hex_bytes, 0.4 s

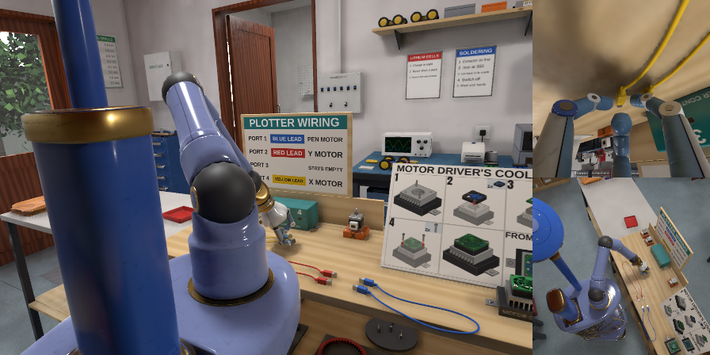R 52 461 1036, 47 84 28, 15 -39 91, 27, tips 0 -22 140, 20 12 147, 18 -10 95. Base. Camera 485, -1 24 97, 100 6 0

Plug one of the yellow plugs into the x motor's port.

8437C57FE800800800CE6800800800800800800800800800800800800
